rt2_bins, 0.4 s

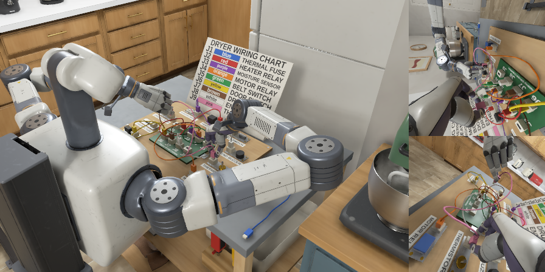R 473 -50 56, -10 1 -100, 19 98 -1, 3, tips 15 35 124, 17 61 125, 7 45 62, -10 43 56, -22 42 51. L 474 145 152, 76 -11 -64, 13 99 0, 4, tips 16 -32 124, 16 -59 125, 7 -44 66, -10 -42 58, -21 -41 53. Base. Camera -304 -610 789, 65 50 -57, 60 -80 -2

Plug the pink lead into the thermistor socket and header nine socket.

0 128 127 128 127 129 135 255 130 128 129 128 128 128 128 128 128 128 128 128 128 128 128 128 128 128 128 128 128 255 128 128 128 128 128 128 128 128 128 128 128 128 128 128 128 128 128 128
